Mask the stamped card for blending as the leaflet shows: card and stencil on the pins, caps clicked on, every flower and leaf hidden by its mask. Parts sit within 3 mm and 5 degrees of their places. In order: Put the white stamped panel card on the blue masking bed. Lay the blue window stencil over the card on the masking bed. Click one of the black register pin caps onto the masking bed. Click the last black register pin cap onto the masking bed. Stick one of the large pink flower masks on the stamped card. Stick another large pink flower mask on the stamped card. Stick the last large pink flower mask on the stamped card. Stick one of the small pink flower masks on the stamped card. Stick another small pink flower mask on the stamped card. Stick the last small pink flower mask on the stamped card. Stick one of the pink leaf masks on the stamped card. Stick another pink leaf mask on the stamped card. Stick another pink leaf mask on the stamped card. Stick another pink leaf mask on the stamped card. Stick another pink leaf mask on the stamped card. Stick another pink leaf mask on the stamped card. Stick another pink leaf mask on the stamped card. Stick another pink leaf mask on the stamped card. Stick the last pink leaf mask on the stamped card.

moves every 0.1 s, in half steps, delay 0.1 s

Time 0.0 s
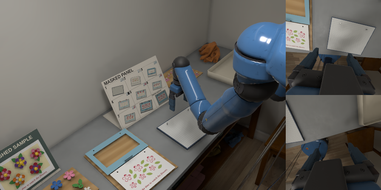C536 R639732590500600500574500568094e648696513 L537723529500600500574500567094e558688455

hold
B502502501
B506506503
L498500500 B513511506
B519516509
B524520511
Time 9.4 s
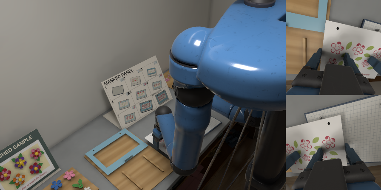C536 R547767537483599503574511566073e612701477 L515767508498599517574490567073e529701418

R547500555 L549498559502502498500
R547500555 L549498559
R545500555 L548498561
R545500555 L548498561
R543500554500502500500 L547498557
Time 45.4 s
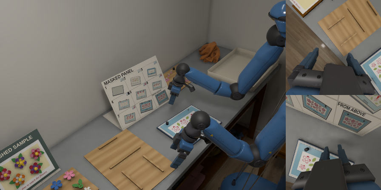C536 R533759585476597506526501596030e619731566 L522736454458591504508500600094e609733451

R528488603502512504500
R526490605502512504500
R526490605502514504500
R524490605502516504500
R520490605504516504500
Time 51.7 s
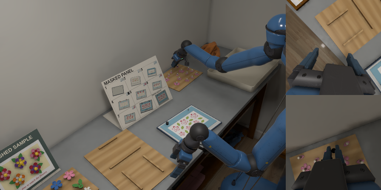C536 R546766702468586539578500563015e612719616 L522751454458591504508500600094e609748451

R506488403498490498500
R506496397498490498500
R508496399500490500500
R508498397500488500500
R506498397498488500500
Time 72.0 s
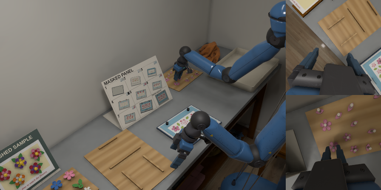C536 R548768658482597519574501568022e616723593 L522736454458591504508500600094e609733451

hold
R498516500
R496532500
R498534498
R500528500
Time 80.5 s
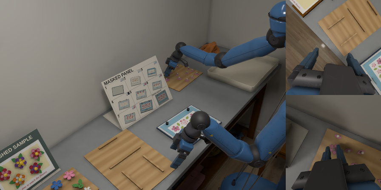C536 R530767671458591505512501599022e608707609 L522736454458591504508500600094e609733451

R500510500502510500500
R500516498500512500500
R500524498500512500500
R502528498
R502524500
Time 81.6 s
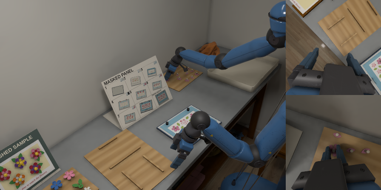C536 R530774671459591509521500598022e608708608 L522736454458591504508500600094e609733451

R500500500
hold
hold
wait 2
R500482500
R500462496
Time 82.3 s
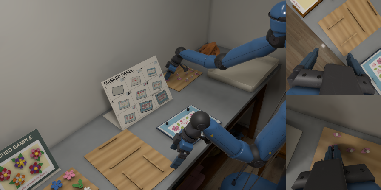C536 R530774671459591509521500598008e608708608 L522736454458591504508500600094e609733451

R510452473500504500500
R523454447500508500500
R534470422500510500500
R537484408498512500500
R536492402498514500500
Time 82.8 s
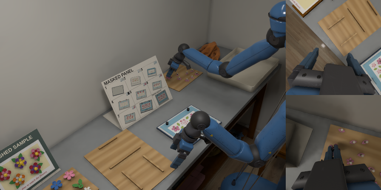C536 R534764661459590512527499596008e615720598 L522736454458591504508500600094e609733451

R536494400500516498500
R532496398500518498500
R528498398498518498500
R524498396498520496500
R518498395498524496500
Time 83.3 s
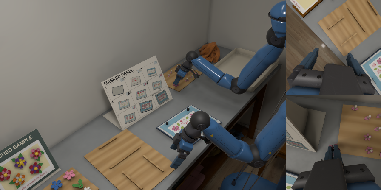C536 R543762636462591517540499592008e628733578 L522736454458591504508500600094e609733451

R512500395498526498500
R508502395498528500500
R504504394498530500500
R500504394500530500500
R500504396500530500500
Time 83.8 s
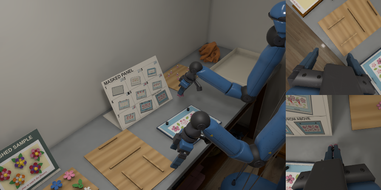C536 R547762607468591525561500579008e636737564 L522736454458591504508500600094e609733451

R500504396500530500500
R500506396500528502500
R500508396500524502500
R500510398500522500500
R498510402500520500500
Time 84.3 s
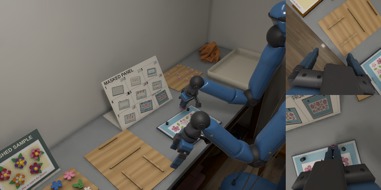C536 R548763575476591535582500558008e637738557 L522736454458591504508500600094e609733451

R498508422500516500500
R499506448500510500500
R501504474
hold
R500498500498500500500
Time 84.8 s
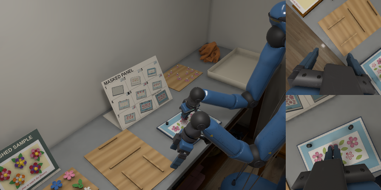C536 R548765557481590538588499547008e633737553 L522736454458591504508500600094e609733451

hold
hold
hold
R498514500
R496528500
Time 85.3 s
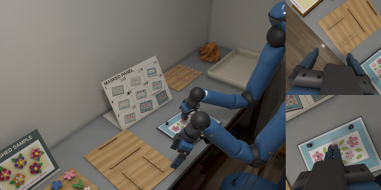C536 R548766557481591537588500547008e633737553 L522736454458591504508500600094e609733451

R498530500
R498524500
R500518500
R500512500500500500510
R502506500500500500508
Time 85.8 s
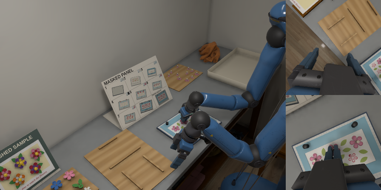C536 R547772557481591537588500547008e634737553 L522736454458591504508500600094e609733451

hold
hold
hold
hold
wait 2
R500480500
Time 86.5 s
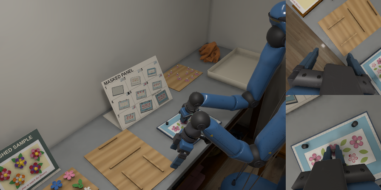C536 R547773557481591537588500547016e634737553 L522736454458591504508500600094e609733451

R500462504500498500506
R504454528500492500500
R509458554498482498500
R512472577498474496500
R515488593498470496500
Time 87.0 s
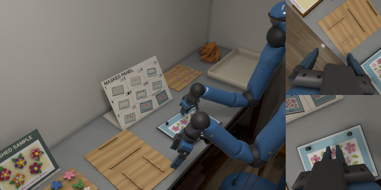C536 R548763565478591534583499555022e635737554 L522736454458591504508500600094e609733451

R516496597498466498500
R518500597498466496500
R518500597498466496500
R518500597498466496500
R518500597500466496500
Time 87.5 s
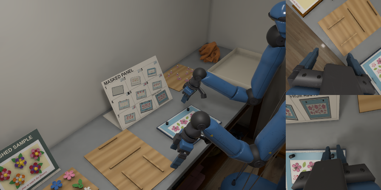C536 R553763592472593523562499579022e641738561 L522736454458591504509500600094e609733451

R518500597500466496500
R518502597500468496500
R518504597500468496500
R518506597500466496500
R520506597500466496500
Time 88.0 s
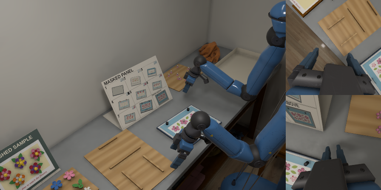C536 R557763616469594513536499593022e637737569 L522736454458591504508500600094e609733451

R520506597500466496500
R520506597500466496500
R520506597500468494500
R519508595500468494500
R519508595500466496500
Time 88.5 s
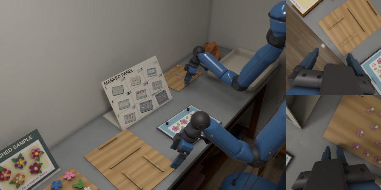C536 R562766646471596501501499600022e630731585 L522736454458591504508500600094e609733451

R519508589500468496500
R514506569502476496500
R509504548502484498500
R505502524
hold
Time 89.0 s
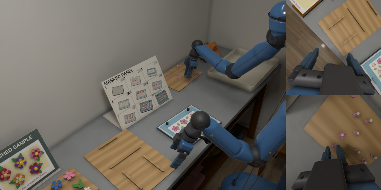C536 R566768666474597494478500598022e625722602 L522736455458591504508500600094e609733451

hold
R500498498500500500500
hold
hold
R500514502500504500500
R500530502500508500500
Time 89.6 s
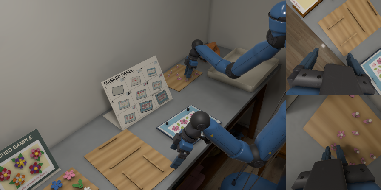C536 R566768666475597494478500598022e625721603 L522736454458591504508500600094e609733451

R500534500500506500500
R500528500
R500516500
hold
hold
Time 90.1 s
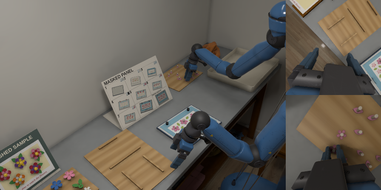C536 R566775666474597495482500598022e625722602 L522736454458591504508500600094e609733451

R500500500500502500478
R500500500
hold
hold
hold
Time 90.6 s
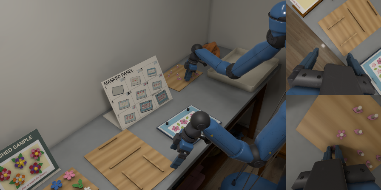C536 R565775666474597495483500598015e625722602 L522736454458591504508500600094e609733451

hold
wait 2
R500480500
R500462496
R496454472500504500500
R493456444500508500500
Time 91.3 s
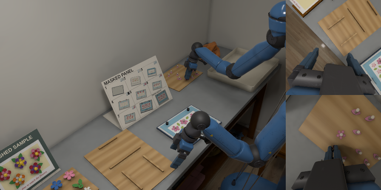C536 R565771666474597496483500598009e625722602 L522736454458591504508500600094e609733451

R492470422500510500500
R489486406500514500500
R486494399498516500500
R486496397498514500500
R488498399498514500500
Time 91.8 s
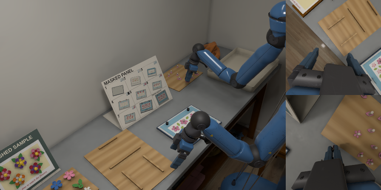C536 R563764644474597499494499600009e629730587 L522736454458591504508500600094e609733451

R488498401498516500500
R488498401500516500500
R488498399500514500500
R486500401498514500500
R486500401498514500500
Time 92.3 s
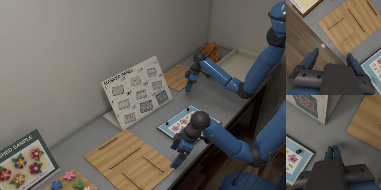C536 R560763616474597503509499600009e636736571 L522736454458591504508500600094e609733451

R488500401498514500500
R488502401498516500500
R488504401500516500500
R488502401500514500500
R486504401498514500500
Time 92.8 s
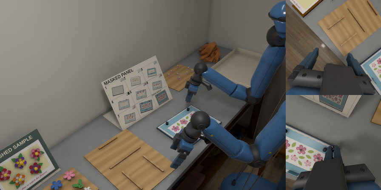C536 R557764588475597507524499597009e642738562 L522736454458591504508500600094e609733451

R486504401498514500500
R488506401498514500500
R488506401498514500500
R488506403498514500500
R489506406500514500500
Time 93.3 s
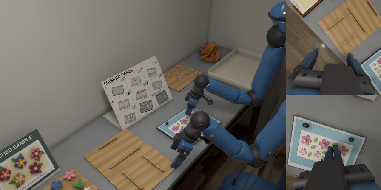C536 R554765560476597510537500593009e642738557 L522736454458591504508500600094e609733451

R490504426500512500500
R493504450498508500500
R497502478
R500500494
hold
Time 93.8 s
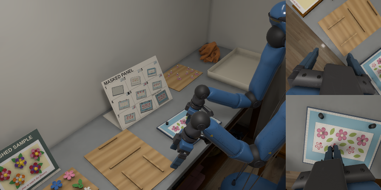C536 R552766543477597512545500589009e638738554 L522736454458591504508500600094e609733451

hold
hold
R500512502
R502526502
R502528502
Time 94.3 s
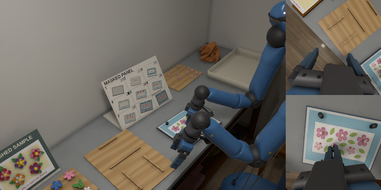C536 R552768543477597512545500589009e638738554 L522736454458591504508500600094e609733451

R500524500
R500518500
R500512500500500500510
R500506500500500500507
hold
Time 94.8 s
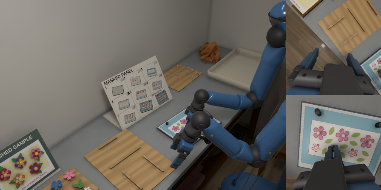C536 R552774543477597512545500589009e640738554 L522736454458591504508500600094e609733451

hold
hold
hold
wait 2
R500480500
R502462506500500500507
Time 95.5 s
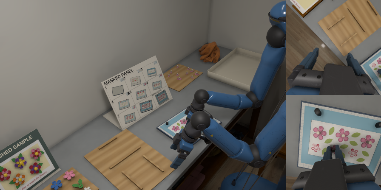C536 R552774543477597512545500589016e640738554 L522736454458591504508500600094e609733451

R508456530
R515458559500502500500
R523472585
R526488601500504500500
R526496605500504498500
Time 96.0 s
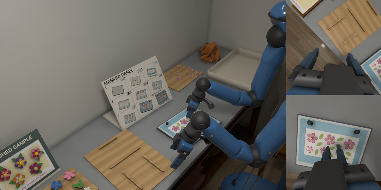C536 R556764558477597511546501589023e642738556 L522736454458591504509500600094e609733451

R528498605500504498500
R528500607502504500500
R526500607502504500500
R526500607500506498500
R526500607
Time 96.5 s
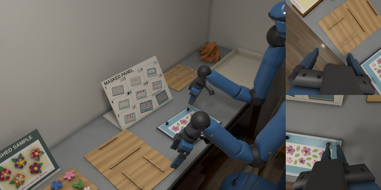C536 R563763588478597512550501587023e646739560 L522736454458591504508500600094e609733451

R528500609502504498500
R526502607502504500500
R526502607502506500500
R526502607
R526504607500504498500
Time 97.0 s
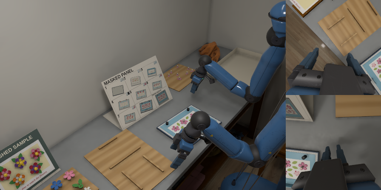C536 R570763617479597512553501585023e642738566 L522736454458591504508500600094e609733451

R526504609500504498500
R526504609502504498500
R526504607502504498500
R526506607500506500500
R526506607
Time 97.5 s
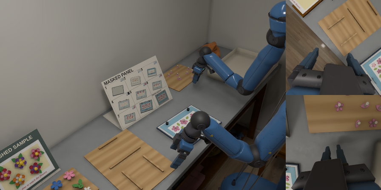C536 R577765647481597512556500583023e636735579 L522736454458591504509500600094e609733451

R526506607502504498500
R526506607502504498500
R526508607500504500500
R526506601500504500500
R521504579
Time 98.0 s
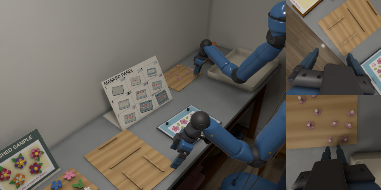C536 R584767676482598512559501580023e632727598 L522736454458591504509500600094e609733451

R513504555502502500500
R506502528
R500498508
hold
hold
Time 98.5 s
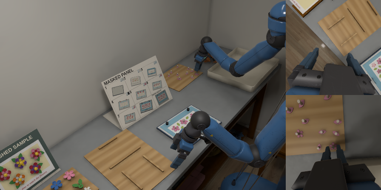C536 R587768686482598513560500580023e631721607 L522736454458591504508500600094e609733451

hold
hold
R498514500500506498500
R496528500500510498500
R496532500500508500500
R500530498
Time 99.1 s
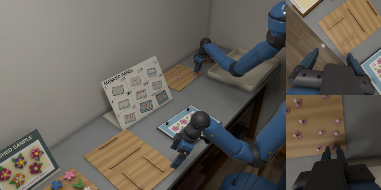C536 R586771686484598514563500577023e631721607 L522736454458591504508500600094e609733451

R502518498
hold
hold
R500498500500500500478
hold
hold
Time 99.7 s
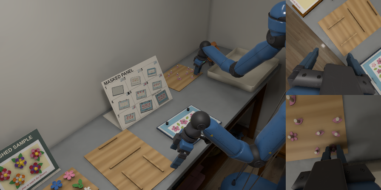C536 R586775686484598514565500576023e631722606 L522736454458591504508500600094e609733451

R500500500
hold
hold
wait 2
R500482500
R498462496500498500500
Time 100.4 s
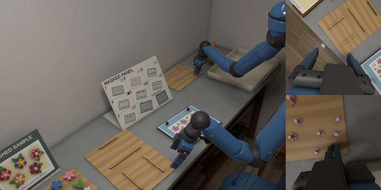C536 R586775686484598514565500576009e631722606 L522736454458591504508500600094e609733451

R490454471500496500500
R482456439500494500500
R475470415500490500500
R470486400500488500500
R468496394498488500500
